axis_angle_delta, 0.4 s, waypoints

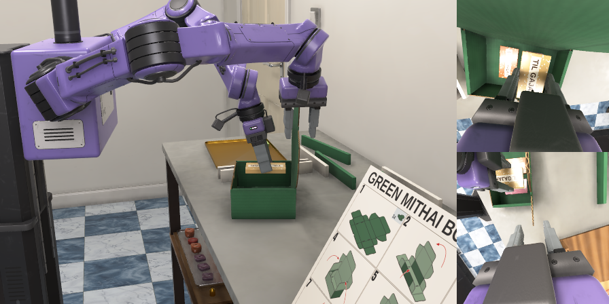R 575 -188 235, 0 31 -95, 100 -1 0, 43. L 516 -42 118, 25 -3 -97, -14 -99 0, 55. Base. Camera 347 -1395 539, 5 96 -27, 100 -6 -3

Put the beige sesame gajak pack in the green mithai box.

right position: 0.0 0.0 0.0
left position: 0.1 -0.1 -4.4; rotation: -0.55 -0.73 -0.42 0.1; gripper: 5.2
base: 0.0 0.0 0.0
